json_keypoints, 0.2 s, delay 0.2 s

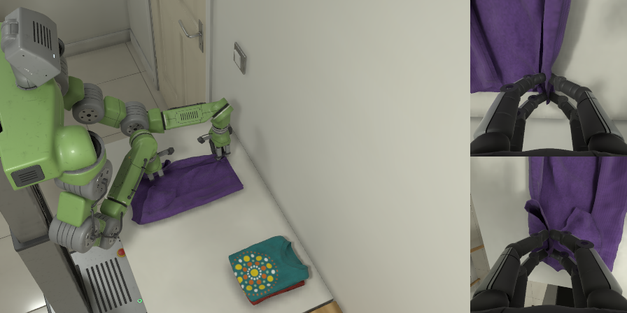R 329 58 103, 15 21 -97, 0 -98 -22, 0, tips 18 -5 148, 18 8 147, -18 8 148, -18 -8 148. L 605 85 41, 0 0 -100, 0 100 0, 0, tips 18 4 147, 18 -11 147, -18 -8 147, -18 7 148. Base. Camera 62 -1042 1658, 29 53 -79, 90 -43 5
{"right": {"points": [311.4, 32.2, 218.7, 328.9, 67.7, 104.9, 329.0, 48.1, 100.6], "thumb": [17.9, -5.5, 148.0], "index": [18.4, 8.1, 147.5], "middle": [-18.4, 7.7, 147.7], "ring": [-18.4, -7.8, 148.1]}, "left": {"points": [604.3, 84.8, 161.5, 604.5, 94.9, 41.5, 604.6, 74.9, 41.5], "thumb": [18.4, 4.3, 147.3], "index": [18.4, -11.5, 147.1], "middle": [-18.4, -7.8, 147.1], "ring": [-18.4, 7.4, 147.7]}, "base": [0.0, 0.0, 0.000]}

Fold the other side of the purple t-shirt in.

{"right": {"points": [316.0, 1.3, 202.5, 327.9, 27.1, 85.4, 327.9, 7.2, 82.8], "thumb": [18.1, 27.6, 125.5], "index": [18.4, -36.0, 115.2], "middle": [-18.4, -34.9, 115.2], "ring": [-18.4, 35.8, 114.6]}, "left": {"points": [604.0, 75.3, 158.3, 604.2, 85.4, 38.3, 604.3, 65.4, 38.3], "thumb": [18.4, -27.1, 125.6], "index": [18.4, 32.6, 116.3], "middle": [-18.4, 33.1, 115.9], "ring": [-18.4, -35.3, 114.6]}, "base": [0.1, 0.0, 0.000]}
